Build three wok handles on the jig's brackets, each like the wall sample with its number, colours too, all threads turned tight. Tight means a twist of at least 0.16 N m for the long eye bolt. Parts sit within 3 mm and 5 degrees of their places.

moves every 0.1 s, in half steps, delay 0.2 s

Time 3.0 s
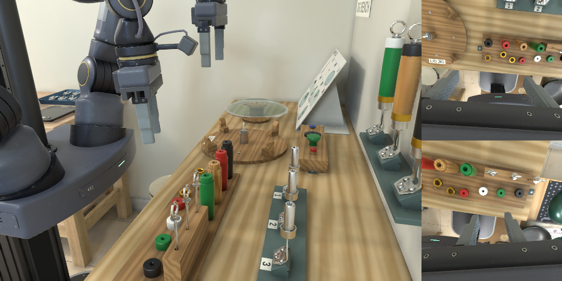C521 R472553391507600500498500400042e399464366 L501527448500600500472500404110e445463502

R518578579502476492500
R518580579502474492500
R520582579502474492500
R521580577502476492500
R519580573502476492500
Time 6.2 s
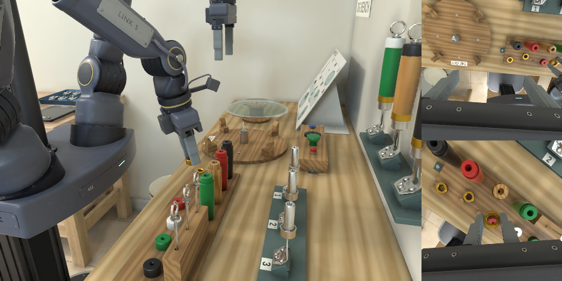C521 R489576416519598509541500409028e430473369 L509527476500600500472500404110e440463512

R549488432 L508500536
R549488432 L501500512
R549486432
R547486434
R549486432
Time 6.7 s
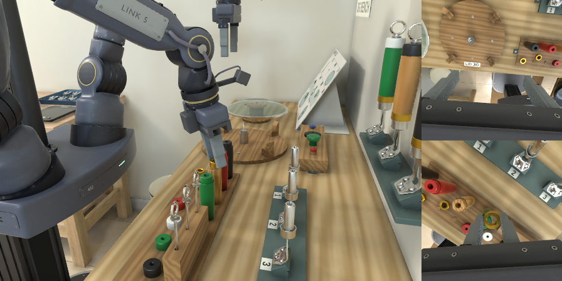C521 R503570398519598509541500409028e430477361 L513527490500600500472500404110e439463514

R549486432
R549488432
R549488432e521530481
R547486434e523532483
R547486436e527530487
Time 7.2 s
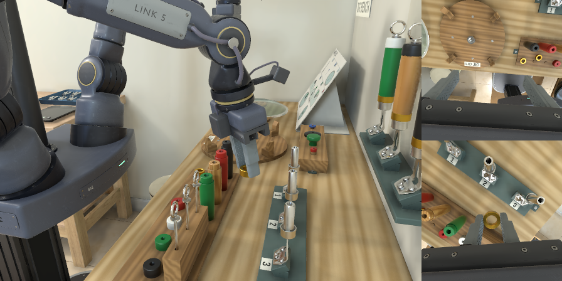C521 R515566382519598509541500409028e434482356 L513527490500600500472500404110e439463514

R543488442e526528491
R536490450
R521494471
hold
R498500500
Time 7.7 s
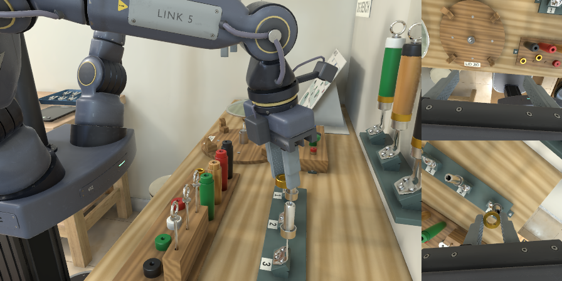C521 R528562364519598509541500409028e440491352 L513527490500600500472500404110e439463514

hold
hold
hold
R496502502
L496504500
hold
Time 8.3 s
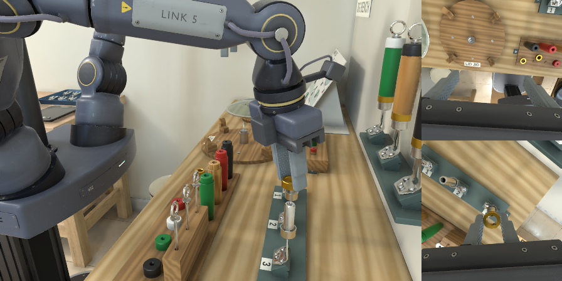C521 R529562362519598509541500409028e441491352 L513527490500600500472500404110e439463514

hold
hold
R500522502
R500544502
R500550500
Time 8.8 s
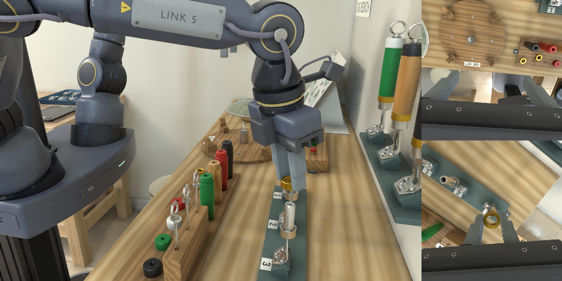C521 R529562363520598509541500409028e441491352 L513527490500600500472500404110e439463514

R498544500
R498546500
R498554502
R498550502
R498538500
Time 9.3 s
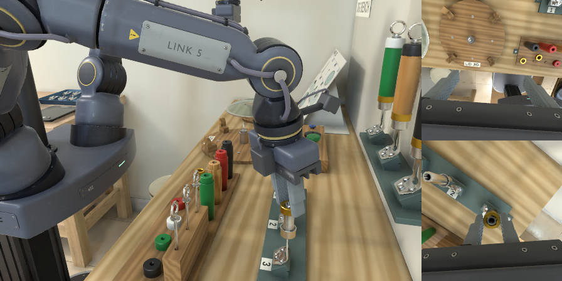C521 R530575363519598509541500409028e443495351 L513527490500600500472500404110e439463514

R498522500
R498508500
R498504500
hold
R498504500500500500513
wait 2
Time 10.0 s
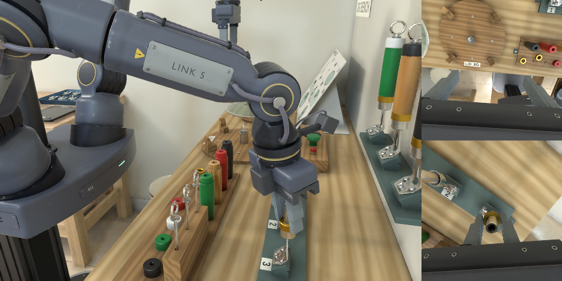C521 R530582363519598509541500409028e445498350 L513527490500600500472500404110e439463514

hold
hold
hold
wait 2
R498466500
R498430502
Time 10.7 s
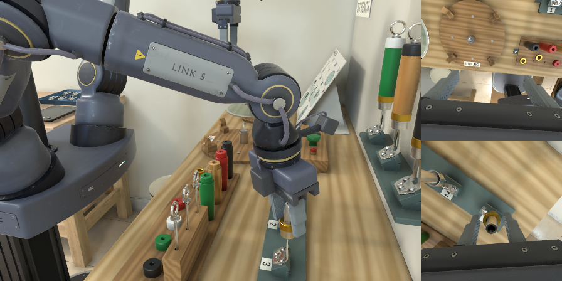C521 R530582363519598509541500409041e445498350 L513527490500600500472500404110e439463514

R496402504
R492398510500502500500
R483404531500508500500
R472418553500512500500e471456523
R459452572500514500500
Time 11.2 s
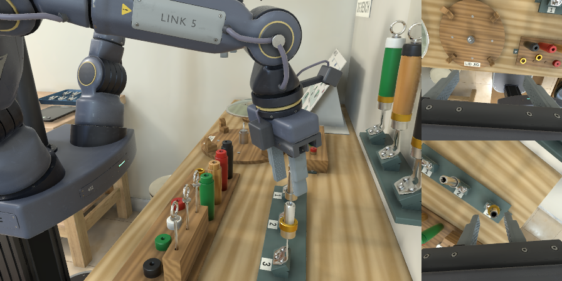C521 R529561364520598509539500408041e441491353 L513527490500600500472500404110e439463514

R452482586500518500500
R448508594500520500500
R448522594500520500500
R448526594500518502500
R448526596500520502500
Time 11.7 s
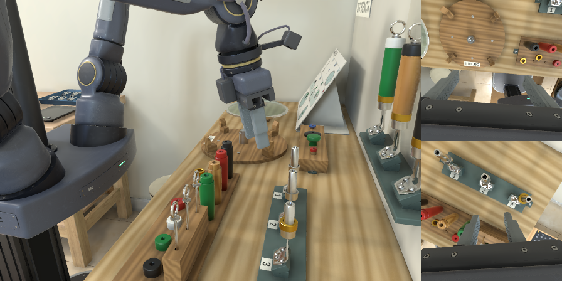C521 R517553386521598505524500403041e432479360 L513527490500600500472500404110e439463514

R448526594500520500500
R446526596502520500500
R446528594502520500500
R448532592500520500500
R450540588500520500500
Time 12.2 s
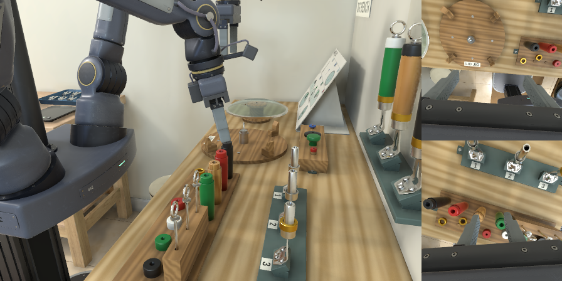C521 R504560411521598501506500400041e430473371 L513527490500600500472500404110e439463514

R456550578500522500500
R463566564500522500500e532510549
R470578551502522500500
R478586533502522500500
R487586519500520500500
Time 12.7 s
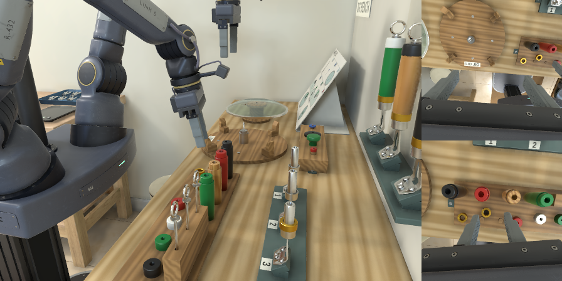C521 R492573432521598497487499401041e436472385 L513527490500600500472500404110e439463514

R492582508500516500500
R496570502502512500500
R496540500
hold
R498502498
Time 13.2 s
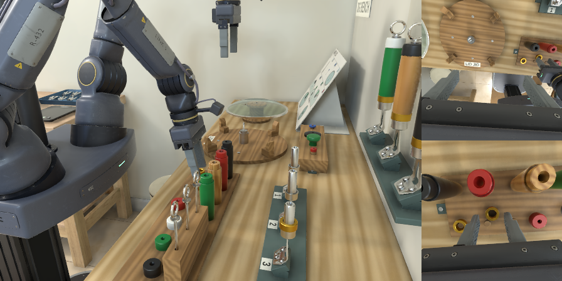C521 R490594436520598494472500404041e446479397 L513527490500600500472500404110e439463514

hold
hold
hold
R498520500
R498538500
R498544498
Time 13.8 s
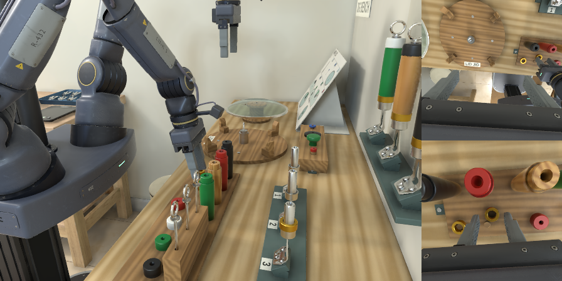C521 R490594436520598495472500404041e446479398 L513527490500600500472500404110e439463514

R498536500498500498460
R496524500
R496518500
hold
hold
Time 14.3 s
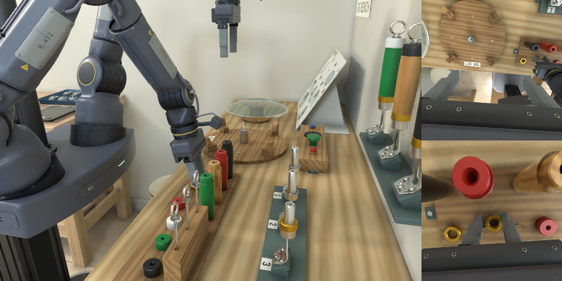C521 R490601435520598492472498404026e449482403 L513527490500600500472500404110e439463514

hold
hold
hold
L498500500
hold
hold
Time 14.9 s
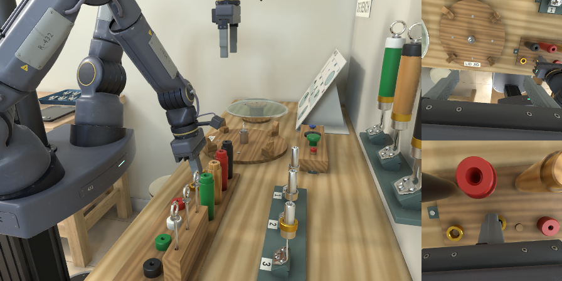C521 R491601436521598494472500404000e449482403 L513527490500600500472500404110e439463514

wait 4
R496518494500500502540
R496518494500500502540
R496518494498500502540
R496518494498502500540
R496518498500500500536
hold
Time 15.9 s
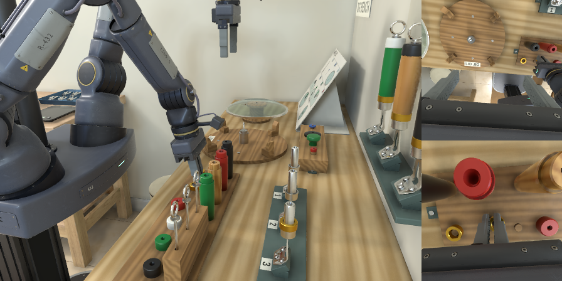C521 R490601436520598494472500404013e450483402 L513527490500600500472500404110e439463514

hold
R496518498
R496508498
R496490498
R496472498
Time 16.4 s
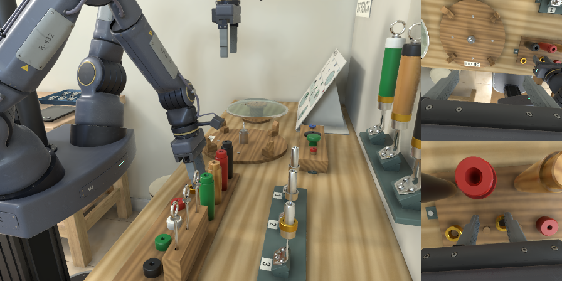C521 R490601436520598493472499404042e450483403 L513527490500600500472500404110e439463514

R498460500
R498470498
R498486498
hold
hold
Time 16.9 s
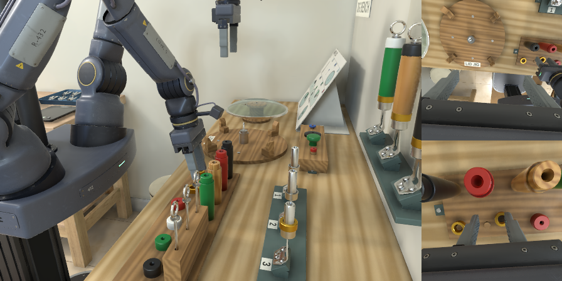C521 R490595436520598494472500404042e446479399 L513527490500600500472500404110e439463514

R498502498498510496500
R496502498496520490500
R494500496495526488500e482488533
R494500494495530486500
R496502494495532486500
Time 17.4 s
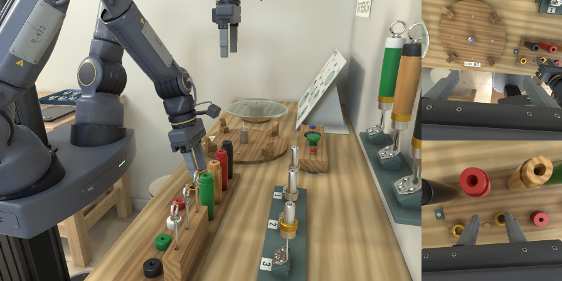C521 R490594435524597490463500407042e445478402 L513527490500600500472500404110e439463514

R494502494493532486500
R494502494491532488500
R494500494491532488500
R494500492491532488500
R492500492488532489500
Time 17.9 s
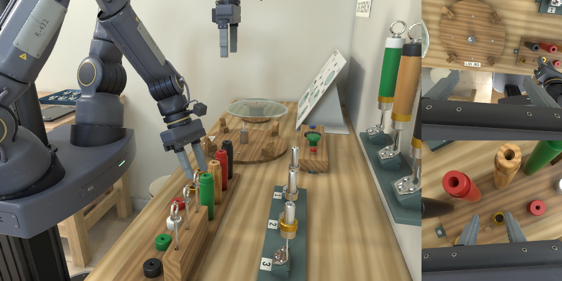C521 R489594434530592476438500422042e440477415 L513527490500600500472500404110e439463514

R492500492488532489500
R490500494488532489500
R490500492488532491500
R490500494488530491500
R492500494488526493500
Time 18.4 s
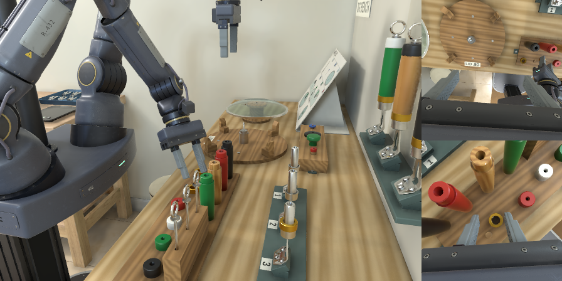C521 R488594432529586457417500444042e437479427 L513527490500600500472500404110e439463514

R492502494490520496500e505512514
R496502496494512498500
R498502498
hold
hold
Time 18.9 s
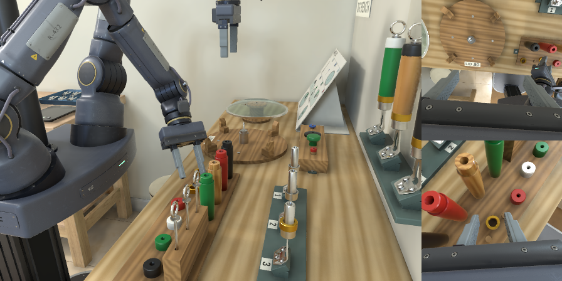C521 R487593431523581446408500460042e438483433 L513527490500600500472500404110e439463514

hold
hold
R498502496
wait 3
R496520500
R496536502
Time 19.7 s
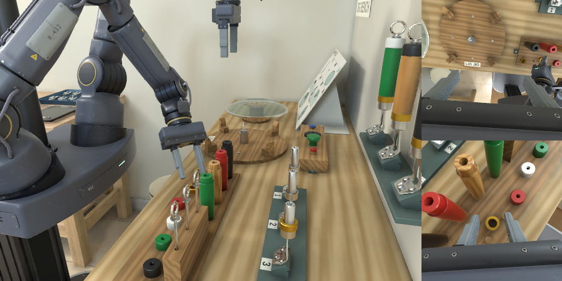C521 R486593431523581446408500460042e438483433 L513527490500600500472500404110e439463514

R498542502
R498538500502500500460
R498526498502500500460
R498512498500500498460
hold
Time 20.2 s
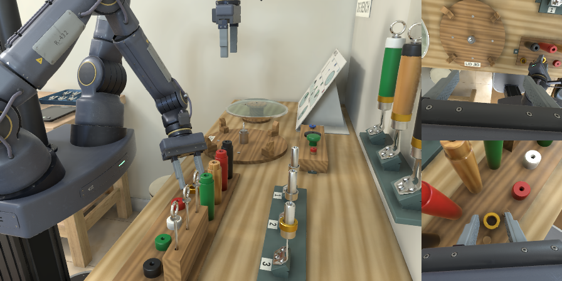C521 R486602431523581446408500460042e441488437 L513527490500600500472500404110e439463514

R498502500500500500463
hold
hold
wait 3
R498468498
R498434498
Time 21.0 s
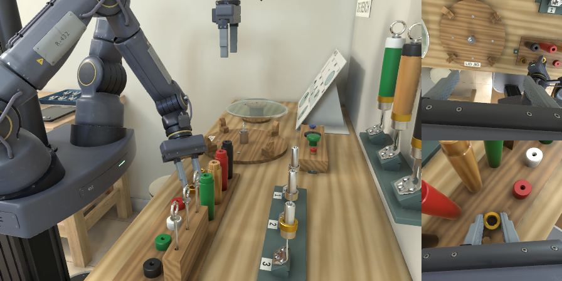C521 R486602431523581446408500460028e441489438 L513527490500600500472500404110e439463514

R498412498
R502404494
R515402487
R527412477
R540430464
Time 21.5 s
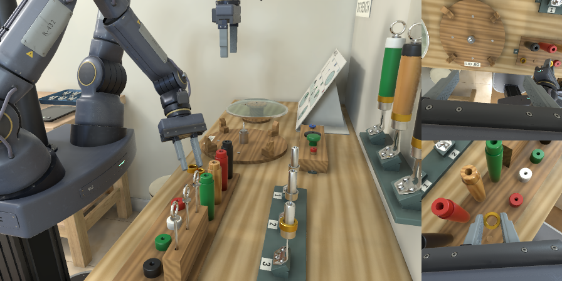C521 R487585430524581446408500460028e435478430 L513527490500600500472500404110e439463514

R552446456e506486452
R560464451
R564480447
R565490445
R564494447
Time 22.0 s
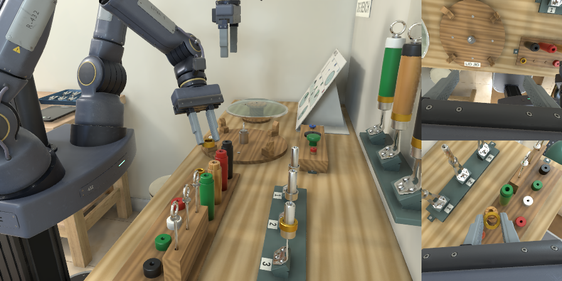C521 R499567421523581446408500460028e434473417 L513527490500600500472500404110e439463514

R564496447
R564496447
R564496447
R564496447
R565496445
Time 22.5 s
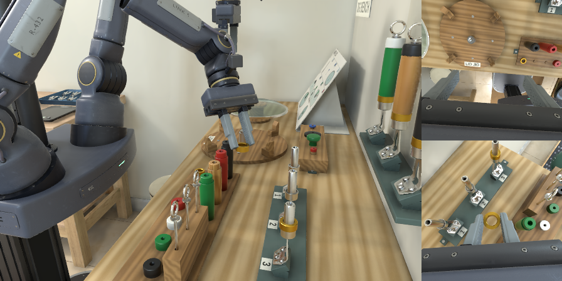C521 R517565407523581446408500460028e442477411 L513527490500600500472500404110e439463514

R562496447
R556496452
R548496460
R525498477
hold
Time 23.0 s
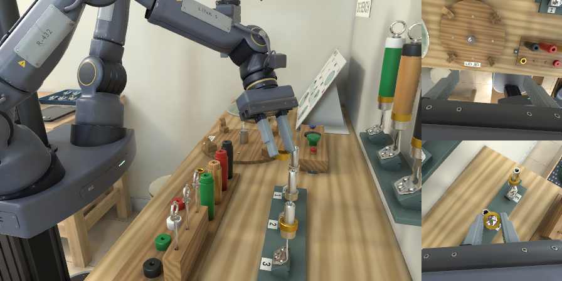C521 R533564394523581446408500460028e452485406 L513527490500600500472500404110e439463514

hold
hold
hold
hold
R498520500
R498538500
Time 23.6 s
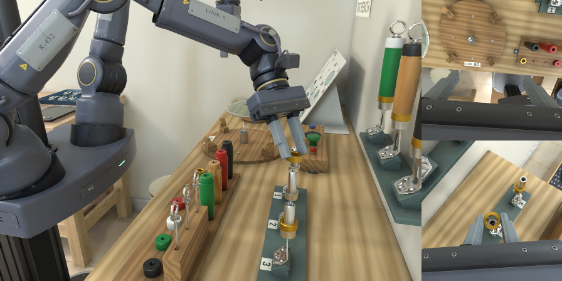C521 R538563390524581446408500460028e453487405 L513527490500600500472500404110e439463515

R498542500
R498538500
R498544500
R496550498
R498546498e514518497
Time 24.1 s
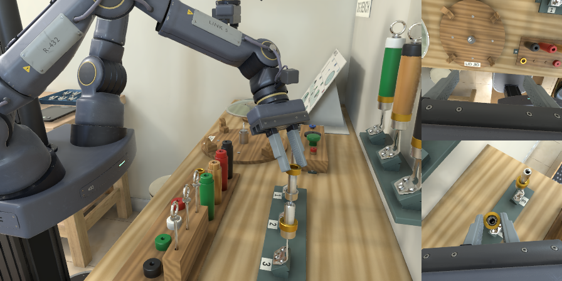C521 R538571390523581446408500460028e456490406 L513527490500600500472500404110e439463514

R498534500
R498520500
hold
hold
hold
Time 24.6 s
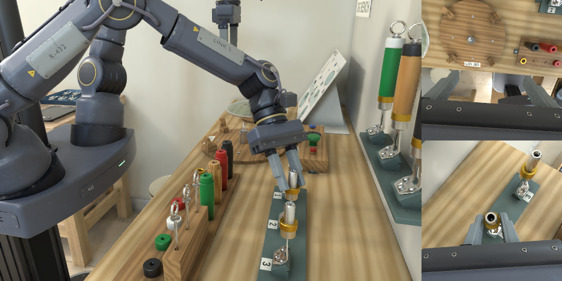C521 R538581391523581446408500460028e459494406 L513527490500600500472500404110e439463514

R498504498500500500513
hold
hold
hold
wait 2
R496500500
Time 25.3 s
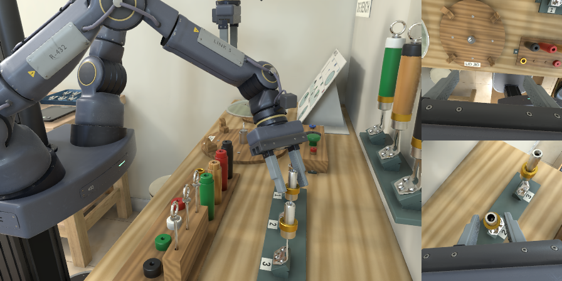C521 R538581390524581446408500460041e459494407 L513527490500600500472500404110e439463514

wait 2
R498466498
R494436504500498500500
R475434531504490502500
R451458560508482504500
R440478579510476504500
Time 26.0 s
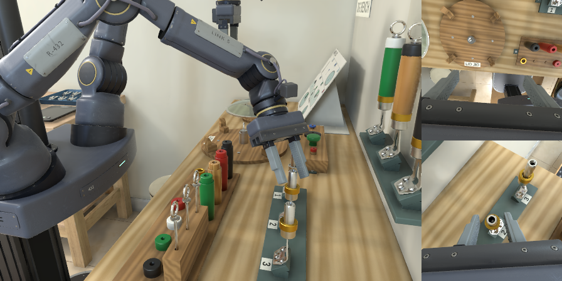C521 R538574391524581446409500459041e456491406 L513527490500600500472500404110e439463514

R434492587512474507500
R432498587510476508500
R430498589510474508500
R430500589510474508500
R430498591512474509500
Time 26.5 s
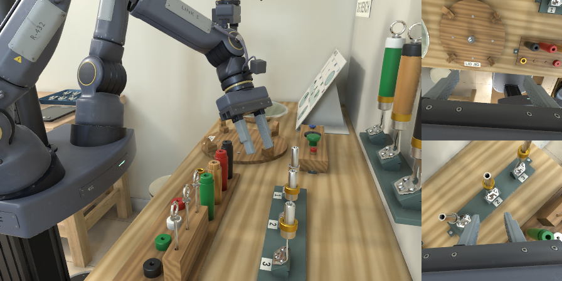C521 R524568409529586458418500443041e444478407 L513527490500600500472500404110e439463514

R432498587510474510500e474482497
R430500587510474510500e478486497
R430512587510472510500
R434524583509470512500
R443544572507468514500
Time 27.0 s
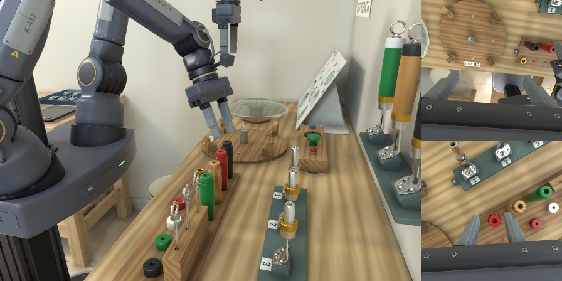C521 R505567435530592474436500423041e436472408 L513527490500600500472500404110e439463514

R451564558507468514500
R468578539507472512500
R479586523507474512500
R488582509506478510500
R494568502504484506500
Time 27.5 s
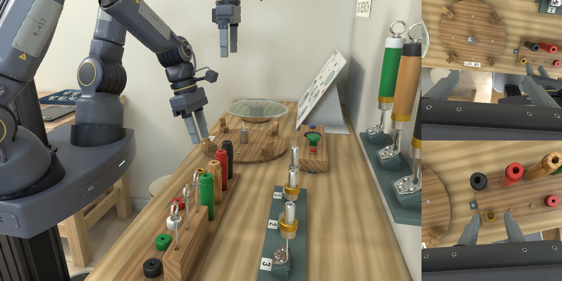C521 R492578452525596487457499410041e439475412 L513527490500600500472500404110e439463514

R496540500502490504500
hold
hold
R498500498
R498504498
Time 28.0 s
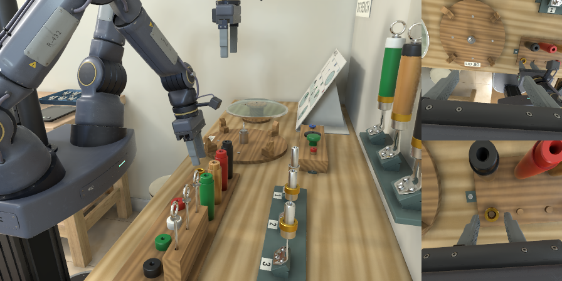C521 R490594455520598494472500404041e446482414 L513527490500600500472500404110e439463514

R498520498
R498536500
R498544500
R500540500502500498460e516518507
R498524500e510510498
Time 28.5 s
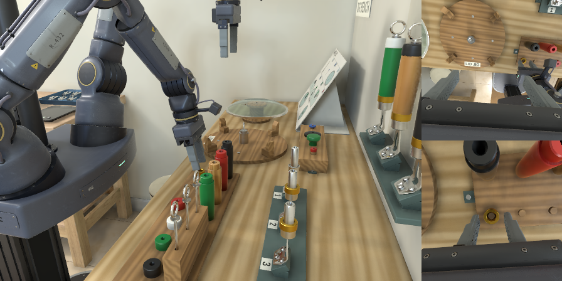C521 R490599455520598494472500404041e448483415 L513527490500600500472500404110e439463514

R498510498500500500500e504502498
R498502498
hold
hold
hold
hold
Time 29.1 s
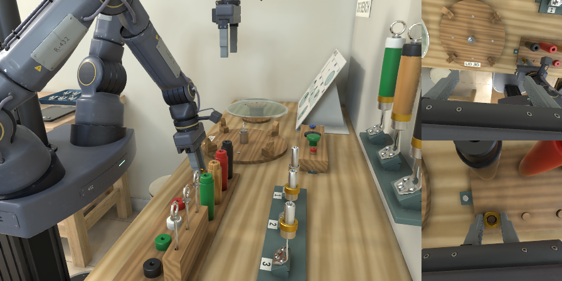C521 R490603455520598494472500404027e450486417 L513527490500600500472500404110e439463514

hold
R498468500
R498434500
R500408498
R504402494
R517402487
R529410479
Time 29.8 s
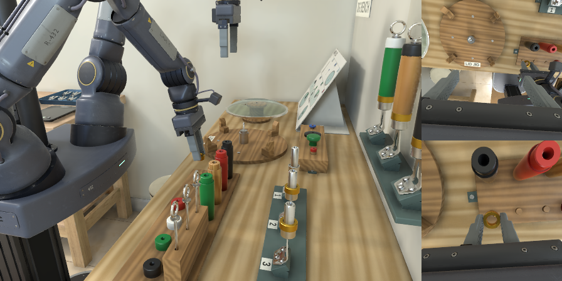C521 R490589454520598494472500404027e446481412 L513527490500600500472500404110e439463514

R545426470
R558444465
R566464457
R570476453
R568488455e527522475
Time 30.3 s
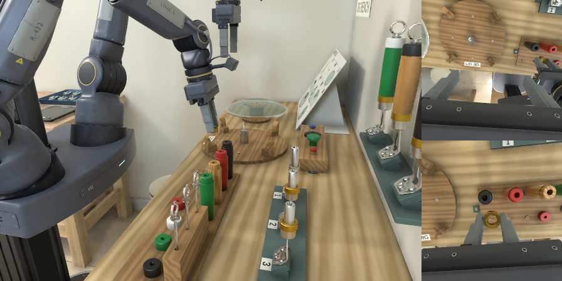C521 R502568448520598494472500404027e442475401 L513527490500600500472500404110e439463514

R570492455
R572492453
R570492455
R570492453
R570494453
